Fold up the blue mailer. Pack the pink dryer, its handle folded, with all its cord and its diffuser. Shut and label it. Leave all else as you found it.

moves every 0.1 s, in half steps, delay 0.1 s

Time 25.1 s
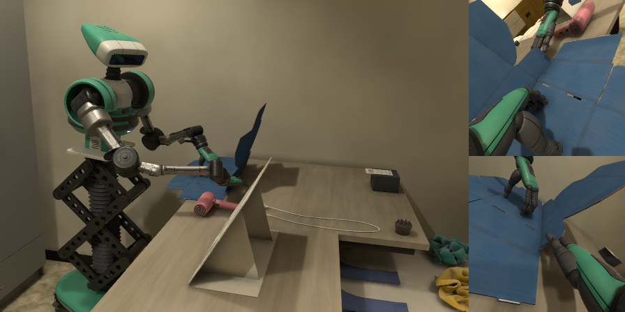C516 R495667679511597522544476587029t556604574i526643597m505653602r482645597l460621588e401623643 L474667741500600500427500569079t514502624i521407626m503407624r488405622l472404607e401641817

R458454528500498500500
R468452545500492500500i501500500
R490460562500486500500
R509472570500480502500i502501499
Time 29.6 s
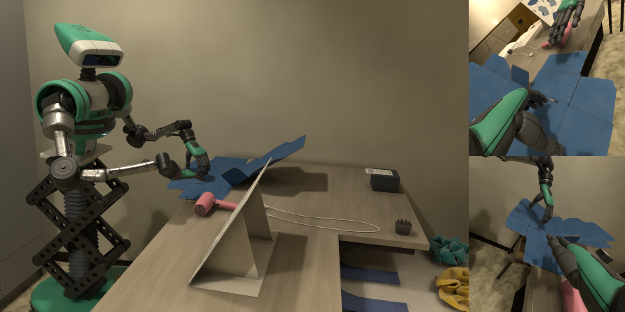C516 R450659671514596524546472584030t556604574i527643597m504653602r482645597l460620588e354626614 L463660740499600501440499580094t515508624i521399626m504398625r488399622l472399604e389634809

R445528595510508494500 L588508537499554498500
R445526595510510494500 L586508534499554498500
R445526595510510492500 L580510533500552498500t500501500r500499500
R443528593512508493500 L571514529500546498500
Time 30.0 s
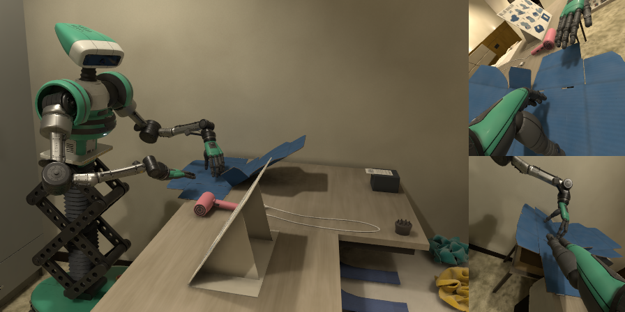C516 R438665693520593530551464578030t556604574i527643597m504653602r482645597l460620588e345632619 L482663748500600500479500598096t515512623i521394624m504394625r488393622l472396602e405626804

R440530590510506492500 L545520520500528498500
R438530589510506492500 L518526509
R433532586510504492500 L503530503
R431532583512504493500 L500530500500500500500
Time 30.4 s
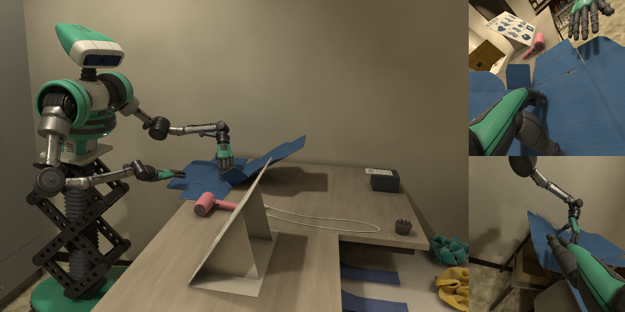C516 R428671709525590535552457574030t556604574i527643597m504653602r482645597l460620588e335638627 L489667751500600500491500600096t515512623i521394624m504394625r487393622l472396602e411624800

R430534581512502493500 L498528500500500500500
R434538580510502492500 L498530501
R444550572508502494500 L498530501
R459560562507502496500 Lm499498501
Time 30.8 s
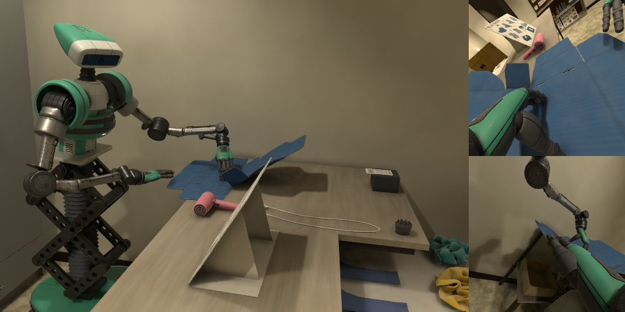C516 R414677726531585542551448569030t556604574i527643597m504653602r482645597l460620588e324642636 L489668751502600498491503600096t515514622i521394624m505395624r487393622l472396602e411624799

R487568542 Lt501498501
R517566523502500499500 Lm499498502
R547542508
R564514500 Lt501497501m499497502
